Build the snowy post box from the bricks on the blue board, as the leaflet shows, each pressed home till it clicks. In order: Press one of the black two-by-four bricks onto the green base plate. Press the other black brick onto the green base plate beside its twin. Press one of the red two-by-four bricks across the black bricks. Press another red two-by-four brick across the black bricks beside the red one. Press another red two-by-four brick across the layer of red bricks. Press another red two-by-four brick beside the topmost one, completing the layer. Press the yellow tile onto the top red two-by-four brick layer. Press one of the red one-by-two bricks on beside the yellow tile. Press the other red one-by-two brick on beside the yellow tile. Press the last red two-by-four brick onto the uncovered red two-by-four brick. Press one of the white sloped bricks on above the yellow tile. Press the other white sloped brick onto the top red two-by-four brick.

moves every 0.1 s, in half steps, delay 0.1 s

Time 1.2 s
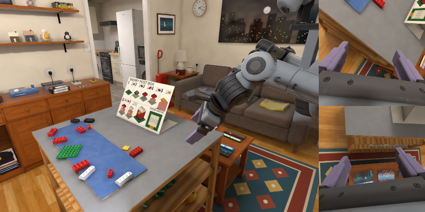C523 R611578511440578481430461559094e714538562 L528581387459580543531468590094e610540307

hold
R500496500 L500496500
R500488500e500490500 L500488500e500490500
R500478500e500478500 L500480500e500478500
R500470500e500466500 L500470500e500466500
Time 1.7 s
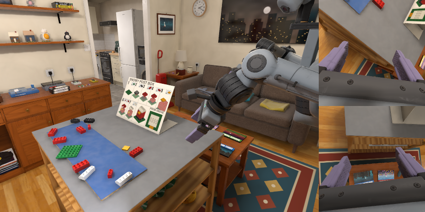C523 R611576511440578481430461559094e714537562 L528579386459580543531468589094e610539307

R500462500e500460500 L500460500e500458500
R500452500e500456500 L500452500e500456500
R500446500e498454499 L500448500e497458501
R500452500e498456499 L500454500e497458501
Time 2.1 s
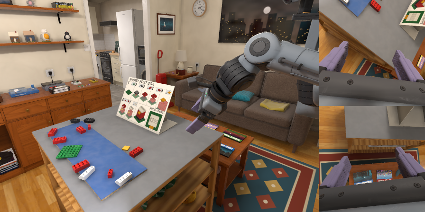C523 R611566511440578481430460559094e714528562 L528569386459580543531468590094e610530307

R500458500e500456500 L500456500e500456500
R500460500e500456500 L500456500e500456500
R500458500e500456500 L500458500e500456500
R500454500e500456500 L500456500e500456500
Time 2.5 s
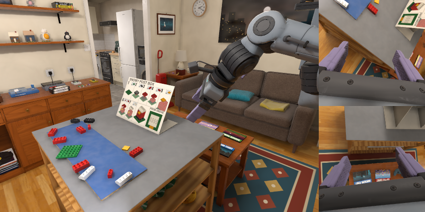C523 R611556511440578481430461559094e713518562 L528559386459580543531468590094e610521307

R500454500e500456500 L500454500e500456500
R500456500e500456500 L500456500e500456500
R500458500e500458500 L500458500e500456500
R500460500e500458500 L500460500e500458500
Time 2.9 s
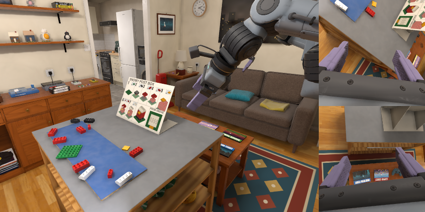C523 R611546511440578481430461559094e713508562 L528549386459580543531468590094e610511307

R500458500e500458500 L500458500e500458500
R500456500e500456500 L500456500e500458500
R500458500e500456500 L500458500e500456500
R500458500e500456500 L499458502e500456500
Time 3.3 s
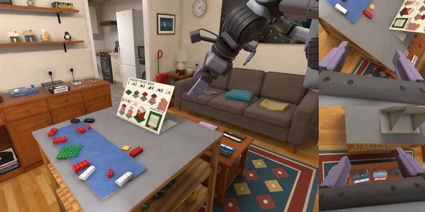C523 R611536511440578481430461559094e713499562 L528540386459580543531468590094e610501307

R500458500e500458500 L500458500e500456500
R500460500e500460500 L500460500e500458500
R500468500e500464500 L500468500e503460499
R500478500e500472500 L500480500e503470499
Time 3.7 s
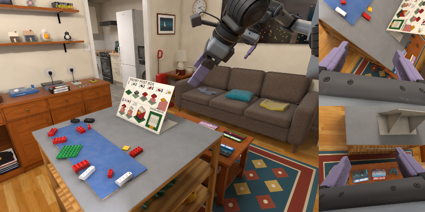C523 R611527511440578481430460559094e713489562 L528531387459580543531468589094e610492307

L500490500e500486500
hold
R500498500
hold
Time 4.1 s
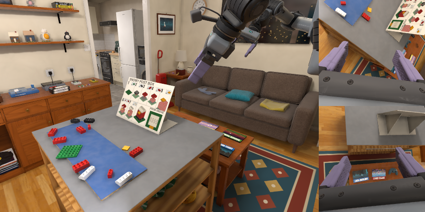C523 R611526510440578481430461559094e714486562 L528529387459580543531468590094e610488307

hold
hold
B502500502
B507500507
B513499515
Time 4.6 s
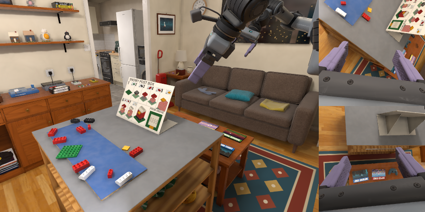C523 R610526511440578480430461559094e713486562 L528529386459580543531468590094e610488307

B520499523
B527498530
B533498536
B539499543
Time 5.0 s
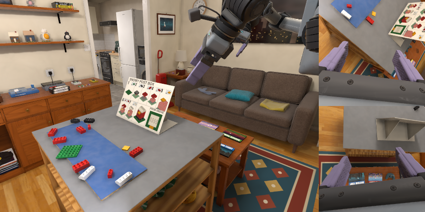C523 R596526512442578476425461553094e698486570 L525529382455580539524468592094e612488309

B545499549
B550499555
B554499560
B558499564
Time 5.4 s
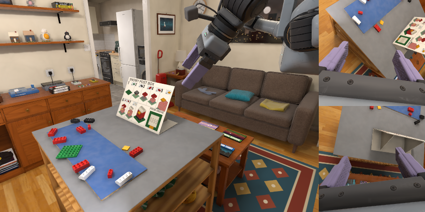C523 R569526512446578467418461541094e662486585 L518529372450580532509468594094e616488313

B561499568
B564499572
B567500574
B570500576
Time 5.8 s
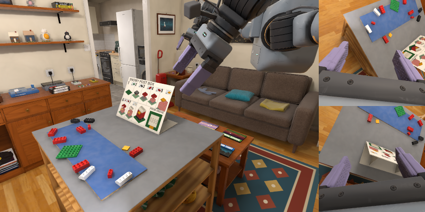C523 R532526505455578456411461522094e609486596 L513529357444580520488468594094e621488321

B571500578
B571500579
B570500578
B569499577
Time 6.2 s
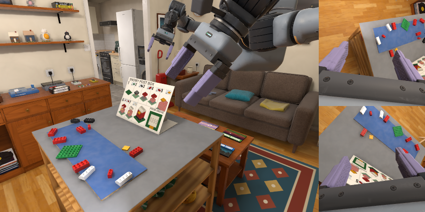C523 R493526487467578447408461500094e547486594 L511529339441580506466468589094e624488330

B568499576
B567500574
B564500571
B561499567
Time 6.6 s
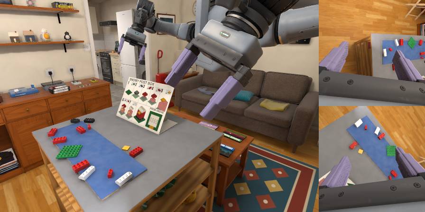C523 R462525462480578440411461479094e488486578 L512529322441580492447468578094e625488340

B557499563
B552499559
B548499554
B543498547
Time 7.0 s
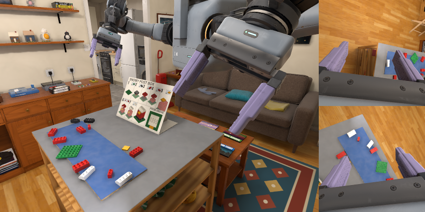C523 R441525436492578438416461462094e442486554 L517529309443580481432468567094e624488348

B537498541
L502500501 B531499535
B525499528
B518499520
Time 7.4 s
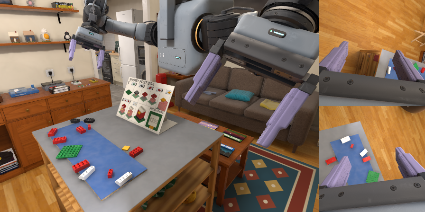C523 R430525418499578437422461452094e415486534 L521529301446580474425468558094e623488353

B512499513
hold
hold
hold
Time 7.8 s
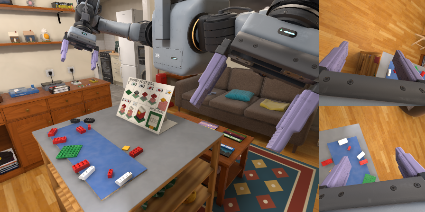C523 R427526413501578437423461449094e407486526 L523529299447580473423468555094e622488355

hold
hold
R487500519501504498484
R472504541502510494500
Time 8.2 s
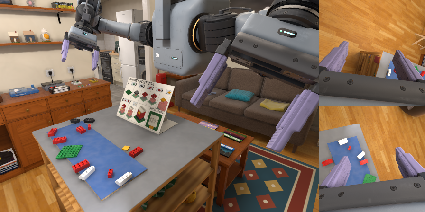C523 R427525414501578437423461450094e407486527 L523529299447580473423468555094e622488355

R459516562502516492500
R450528576503518490500
R448536582501520490500
R446538581501520490500
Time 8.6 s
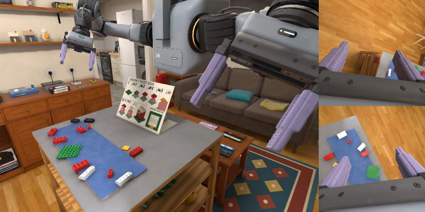C523 R417530428499579438415467459094e412490540 L523529299447580473423468555094e622488355

R447542579501520490500
R447544579501520490500
R449544578501520490500
R449544578501520490500
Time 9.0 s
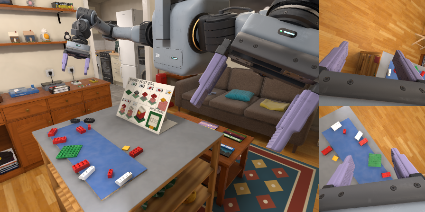C523 R405539446495579439407474473078e422497558 L523529299447580473423468555094e622488355

R449548578499520489500
R448548575499522489500
R448548575499522489500
R450550574499520489500
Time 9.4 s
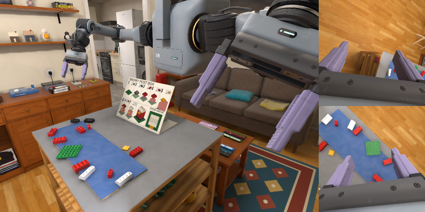C523 R393550463492580440402482488078e433500569 L523529299447580473423468555094e622488355

R452554575499520491500
R450552574497522491500
R450554574497522491500
R451556572497520491500
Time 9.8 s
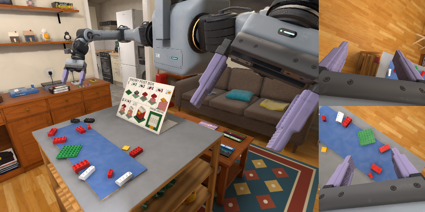C523 R382561480489579440401490505078e441501575 L523529299447580473423468555094e622488355

R452558569497520491500
R452558569495522490500
R454562569494522492500
R455564567496522492500
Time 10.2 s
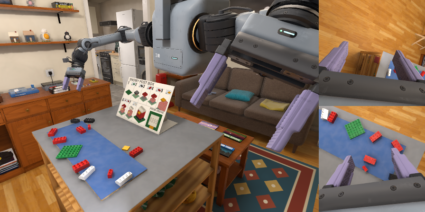C523 R371575495486578439402498520078e444501576 L523529299447580473423468555094e622488355

R456568563496522492500
R457570562494522492500
R460574558494522492500
R464578553494522494500
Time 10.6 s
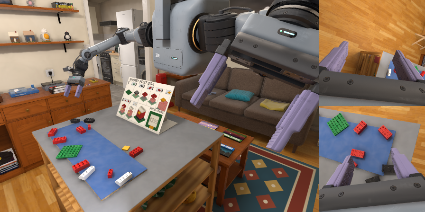C523 R362590510481577439407506536078e442503575 L523529299447580473423468555094e622488355

R468584546492522493500
R472588539494520494500
R482576523496518494500e468524477
R492558510495514496500
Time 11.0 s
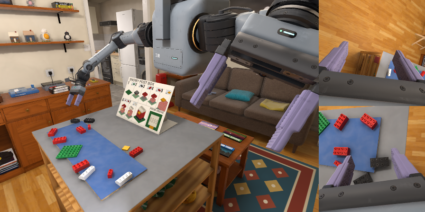C523 R355609519476575438414513549078e435508570 L523529299447580473423468555094e622488355

R495528503496508499500
R502514501
hold
hold
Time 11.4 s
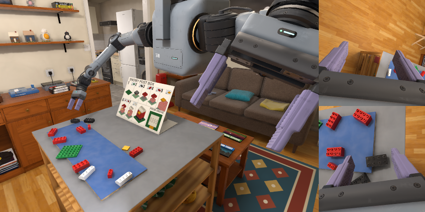C523 R354615520474574438417516553078e432511567 L523529299447580473423468555094e622488355

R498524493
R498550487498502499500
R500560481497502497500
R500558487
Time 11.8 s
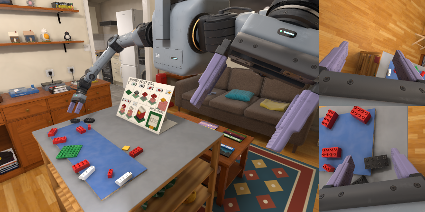C523 R354622518474574437417517554078e430514565 L523529299447580473423468555094e622488355

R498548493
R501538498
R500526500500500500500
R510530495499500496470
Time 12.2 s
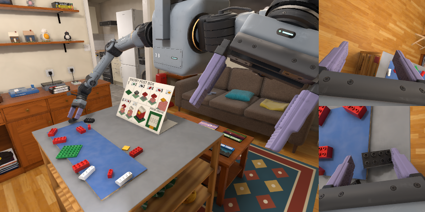C523 R353630517473573437417516554078e427521559 L522529299447580473423468555094e622488355

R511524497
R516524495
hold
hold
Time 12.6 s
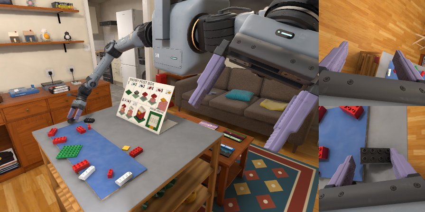C523 R351631518471573438417514555066e426523558 L522529299447580473423468555094e622488355

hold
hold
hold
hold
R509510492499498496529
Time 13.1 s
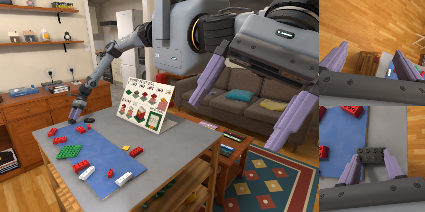C523 R352631518471573438418514555049e426523559 L522529299447580473423468555094e622488355

R501498498500500500500
R500480500
R498460499
R497448503
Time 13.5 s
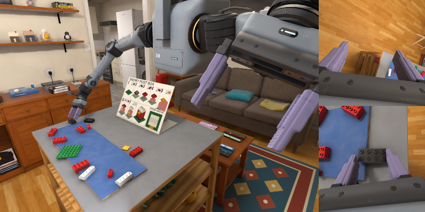C523 R351627518471573438418514555072e427519561 L523529299447580473423468555094e622488355

R500448500
R500468500
R500490500
hold
